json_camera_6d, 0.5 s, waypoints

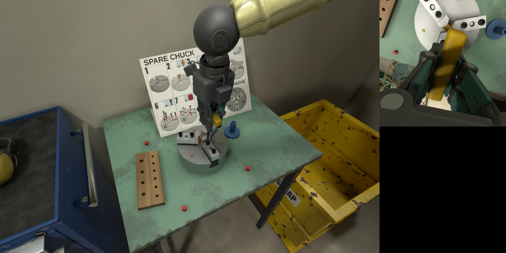R 57 -19 529, 3 68 73, 87 -37 31, 16. Camera 582, -4 -70 -71
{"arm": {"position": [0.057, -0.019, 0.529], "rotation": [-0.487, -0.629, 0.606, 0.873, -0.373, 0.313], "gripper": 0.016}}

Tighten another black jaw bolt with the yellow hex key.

{"arm": {"position": [0.050, -0.015, 0.532], "rotation": [0.268, -0.708, 0.654, 0.962, 0.165, -0.216], "gripper": 0.000}}
